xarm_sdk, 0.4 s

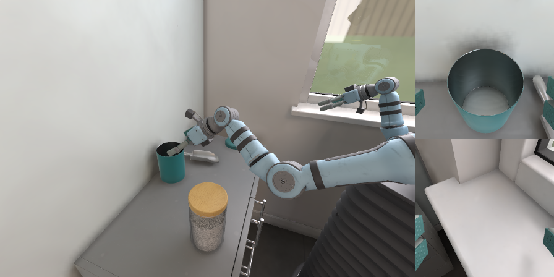R 546 -195 222, 80 17 -58, 20 -98 0, 120. L 562 565 165, 57 53 -63, 68 -74 0, 120. Camera -19 711 542, 78 -36 -51, -41 -91 1
right.set_servo_cartesian([545.8, -194.9, 221.6, 179.8, -54.4, 11.9])
right.set_gripper_position(850)
left.set_servo_cartesian([562.3, 564.8, 165.4, -179.7, -51.0, 42.3])
left.set_gripper_position(850)

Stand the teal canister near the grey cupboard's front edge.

right.set_servo_cartesian([545.9, -194.9, 221.0, 179.8, -54.4, 11.9])
left.set_servo_cartesian([577.9, 579.5, 135.8, -179.7, -51.0, 42.3])
